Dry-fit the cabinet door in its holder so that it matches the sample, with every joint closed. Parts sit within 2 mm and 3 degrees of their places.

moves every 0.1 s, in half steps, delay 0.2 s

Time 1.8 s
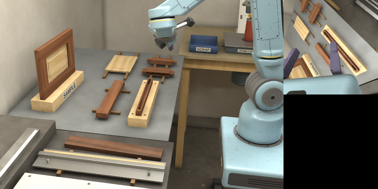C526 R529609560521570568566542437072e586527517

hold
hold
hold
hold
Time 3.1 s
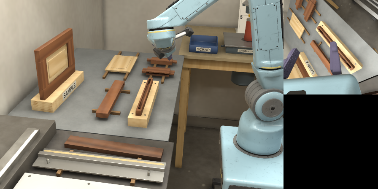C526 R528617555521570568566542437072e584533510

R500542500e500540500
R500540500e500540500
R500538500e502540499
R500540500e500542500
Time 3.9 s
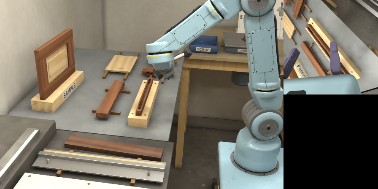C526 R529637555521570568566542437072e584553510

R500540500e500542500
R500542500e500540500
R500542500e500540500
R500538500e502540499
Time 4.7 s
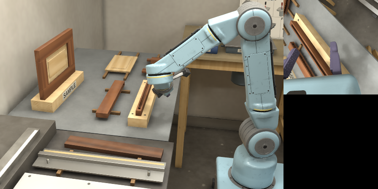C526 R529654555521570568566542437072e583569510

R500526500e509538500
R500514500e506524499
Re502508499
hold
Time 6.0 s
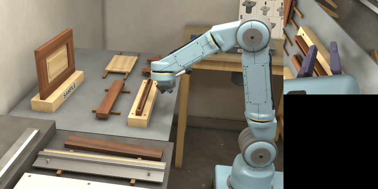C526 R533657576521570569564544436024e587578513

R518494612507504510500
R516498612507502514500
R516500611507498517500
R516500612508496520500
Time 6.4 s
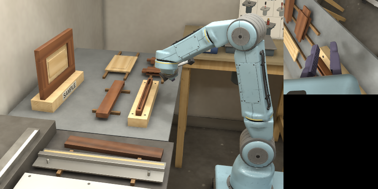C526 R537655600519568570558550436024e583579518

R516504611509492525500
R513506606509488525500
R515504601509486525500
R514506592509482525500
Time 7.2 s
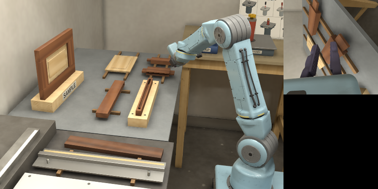C526 R544658645481561577547574452024e576585539

R519504567508466519500
R516504557508464516500
R522502554508464516500
R520502546507464514500
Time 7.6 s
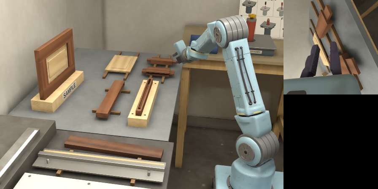C526 R548658658459554573546582466024e579588549

R521504541505464513500
R521502536503464514500
R522502534503462514500
R524502528500462513500
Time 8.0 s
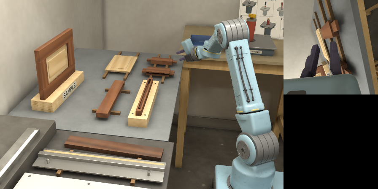C526 R552659667435546561545588482024e585595564

R524502524498464513500
R522502520496464514500
R521504518493464513500
R517508516491468509500
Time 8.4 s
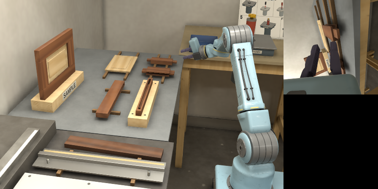C526 R557659673417539541540591493024e594603577

R508510511489474506500
R496516509491482500500
R483520507495490498500
R484514504
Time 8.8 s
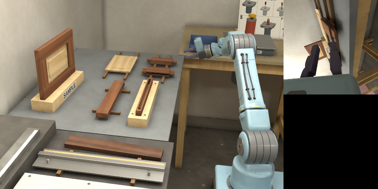C526 R560661676409536519536593494024e602615589

hold
hold
R482514496
R465528494
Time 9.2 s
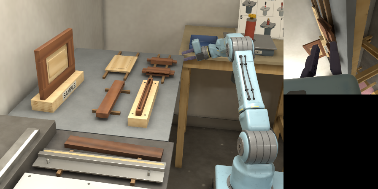C526 R557664677409537516537593494024e601619592

R460532492
R467526493500502500500
R467516497
R468508503
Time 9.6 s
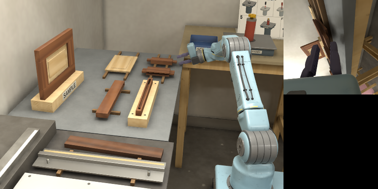C526 R551669676409537516537593494024e598619592

R480502504
R489496501
R496486500
R496476500
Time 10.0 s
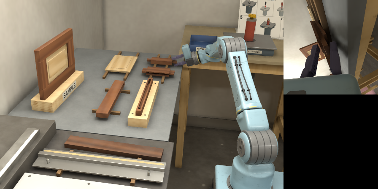C526 R545670676409537516537593494024e594620592

R496470500
R494468501
R494474501
R496486502
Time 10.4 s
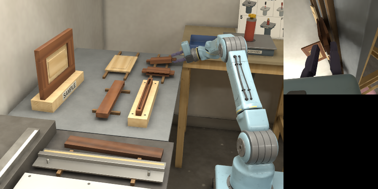C526 R544665676409537516537593493024e594619591

R498496501
hold
R499500498500500500476
R500500500
hold
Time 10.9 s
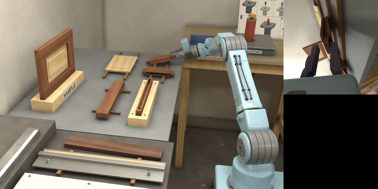C526 R543663676409537516537593493024e594618590

hold
hold
R500502500
hold
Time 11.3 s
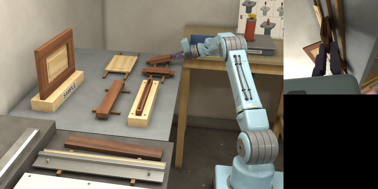C526 R543662676409537517536593493008e594618590

hold
hold
R500482496498498496500
R498456488
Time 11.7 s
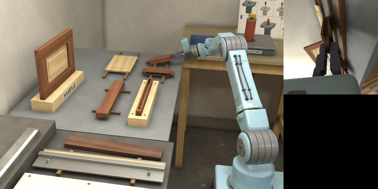C526 R543662676408536517535593494007e594618590

R491432466493494499500
R483426441488490502500
R478430424487490500500
R473434415486488499500
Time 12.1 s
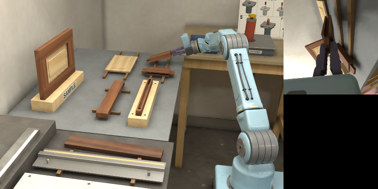C526 R542652671408538512537593491007e594611585

R472442408485488490500
R473448406486488482500
R471452402488488477500
R471458402490488473500
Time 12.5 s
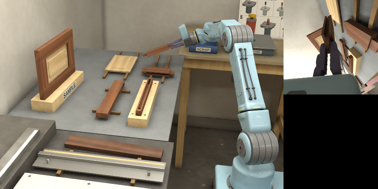C526 R537639653410543501542589484007e592598571

R470462400493488470500
R471464402494490467500
R470468400496490466500
R472472399497490465500
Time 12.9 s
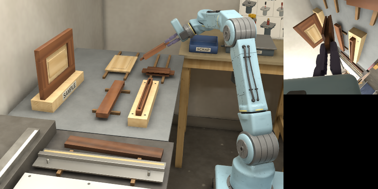C526 R531630631421560490561577483007e589589555

R471474398498492462500
R472476399498492462500
R471478398499492464500
R472480399502494465500
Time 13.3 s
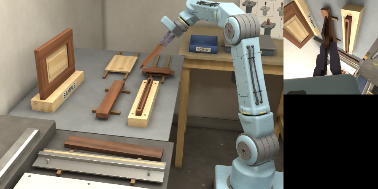C526 R525624612438577485578561486007e587584544

R470482396504494464500
R468486397504496464500
R469488399504498464500
R468490397505500466500
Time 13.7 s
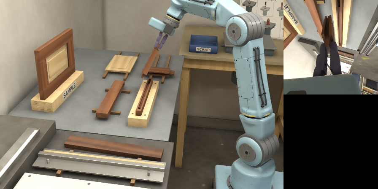C526 R519620590462591484592537491007e586581532

R469492399507502469500
R469496399508504473500
R467498398508506477500
R466502401510508484500
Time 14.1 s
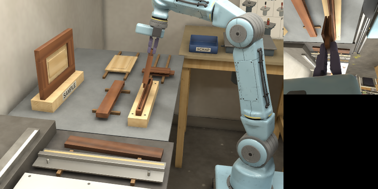C526 R512618566489599489599510492007e583580523

R469508410511508490500
R472510422511508494500
R480514445510508497500
R485514463506506499500
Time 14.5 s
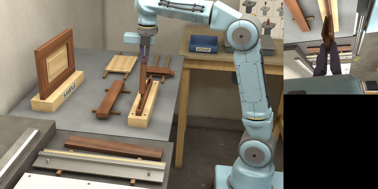C526 R506618547499600497599501488007e581580519

R493510483503502501500
R497504495
hold
hold
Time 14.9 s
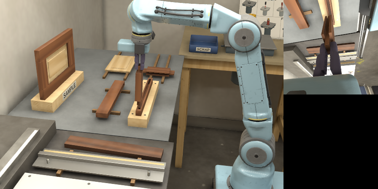C526 R503621539500600502599500484007e581580516

hold
R502504499500502500500
R504508498499502498500
R505510497499502498500
R504510498499504498500
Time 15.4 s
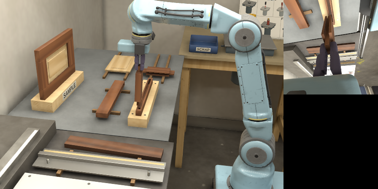C526 R503622538500600502599500483007e581580516

R504510498
R500512500
R500512500
R499510498
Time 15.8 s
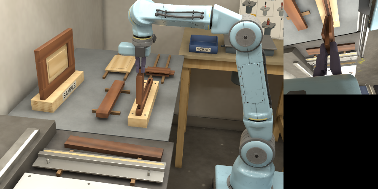C526 R504624538501600502598499481007e582579516

R501510497
R501510497
R500512500
R500512500
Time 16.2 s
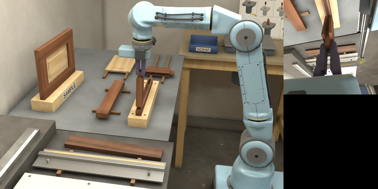C526 R504626538501600502598499481007e582579516

R500510500
R500510500
R500510500
R500508500
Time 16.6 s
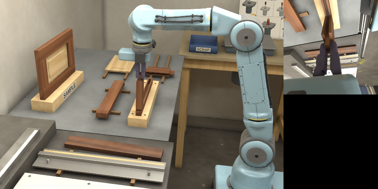C526 R504629538501600502598499481007e582579516

R500500500
hold
hold
hold
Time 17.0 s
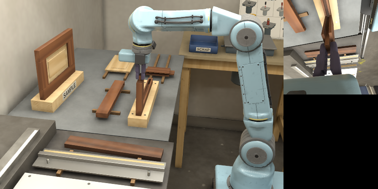C526 R504629538501600502598499481007e582579516

hold
hold
R501500502500500500513
hold
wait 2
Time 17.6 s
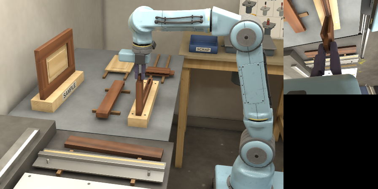C526 R504629538501600502598499481016e582579516

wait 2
R502476499
R507452501500500500504
R516450510498498501500
R525462525496496502500
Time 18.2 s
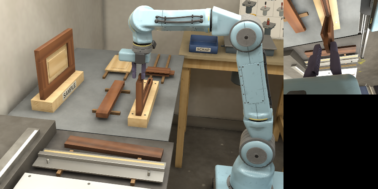C526 R504626538501600502598499481020e582579516

R540478551494492505500
R551490571491490509500
R554504582491492514500
R553516583493492517500
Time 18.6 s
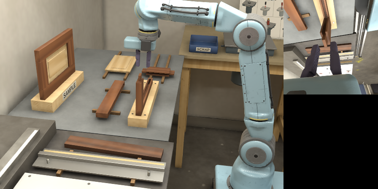C526 R511619546498600498599502485024e588578516

R551524584496494522500
R548526583495496525500
R545528580496496527500
R541532582499498528500
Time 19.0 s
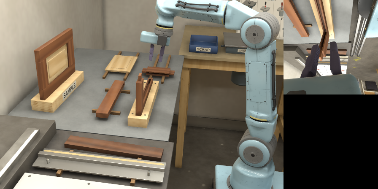C526 R521622561486599493599513490024e593578517

R541534582500500530500
R538536582500502530500
R538538582502502530500
R537542582502502530500
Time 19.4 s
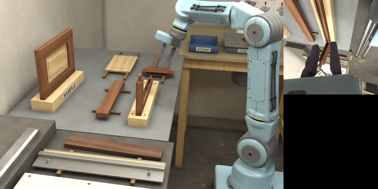C526 R530629579466593490594533491024e596577519

R536544581502504530500
R535546583503506532500
R534548586505506536500
R533552589505506536500
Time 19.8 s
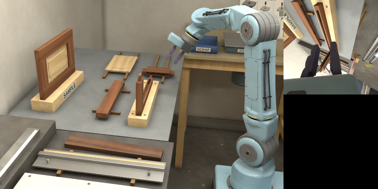C526 R538638596445583491583554489024e594579526

R530554588507508535500
R528556587510510536500
R524556584513510534500
R520556582515510533500
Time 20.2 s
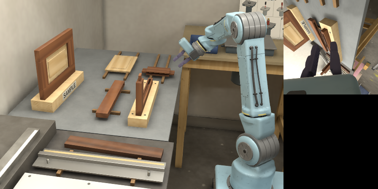C526 R545650617423563499563577487024e589585546

R517556575513510529500
R511550564512510523500
R499540546511508517500
R493528529507506510500
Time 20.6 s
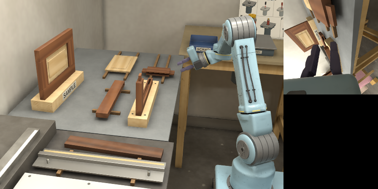C526 R549661632412546509545589491024e589592560

R496516514
hold
R500500500
hold
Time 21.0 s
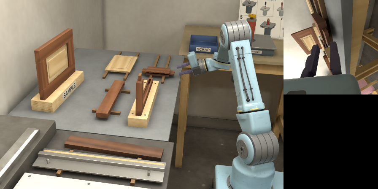C526 R549667639409538515537593494024e589597568

R497500499
R488506499
R479512500500502500500
R475514500500504500500
R478510500500504500500
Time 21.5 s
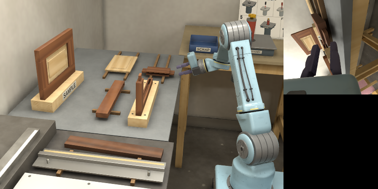C526 R548667639409538515537593494024e588597568

R474506502
R471502504
R478498505
R488496504
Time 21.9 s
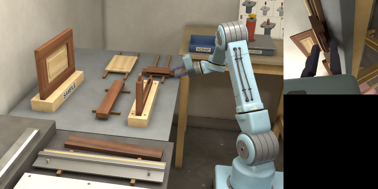C526 R541670640409538517537593493024e585598569

R496488500
R497478499
R496468500
R492466502
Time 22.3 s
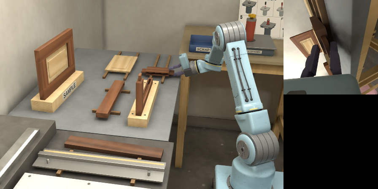C526 R539669640409538517537593493024e584598568

R494476501
R496488502
R498496501
hold
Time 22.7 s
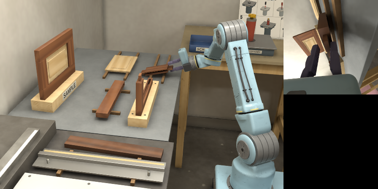C526 R538663640409538517537593493024e585596565

R499498498501500502476
hold
R500500500
hold
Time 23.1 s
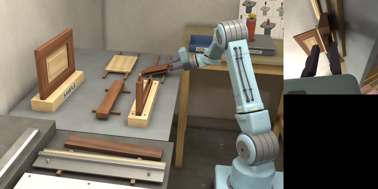C526 R537662640409537517537593494020e585596565

hold
hold
R503502501499500498500
hold
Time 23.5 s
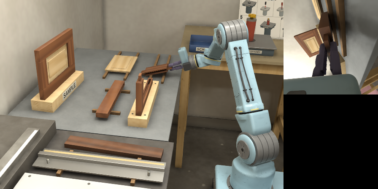C526 R537662640409536518536593494008e585596565

hold
R501480497500500496500
R500454491498500492500
R493428479493498483500
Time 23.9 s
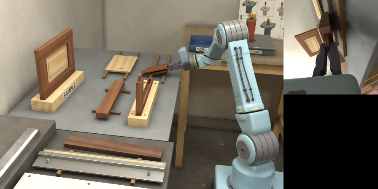C526 R537661640408536517536593493007e585596565

R487416466491496478500
R484416457490496472500
R482422453490496469500
R478430455490496469500
